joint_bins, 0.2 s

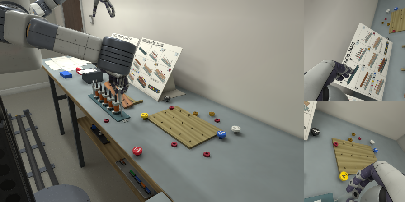R joints 73 39 -98 134 36 -109 123, 418 -153 143, 3 -2 -100, 85 -52 3, 9, tips 15 34 124, 24 57 125, 6 59 125, -10 42 56, -22 42 51. L joints 95 74 -64 96 105 -84 -14, 511 377 432, 0 0 -100, -77 64 0, 96, tips 15 12 123, 21 -106 124, 4 -106 125, -13 -107 122, -28 -104 102. Torso joints 807. Base. Camera 148 -1027 509, 40 81 -42, 90 -44 -1

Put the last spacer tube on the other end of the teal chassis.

126 128 126 127 126 129 128 0 128 128 128 128 128 128 128 128 128 128 128 128 128 128 128 128 128 128 128 128 128 128 255 128 128 128 128 128 128 128 128 128 128 128 128 128 128 128 128 128 128 128
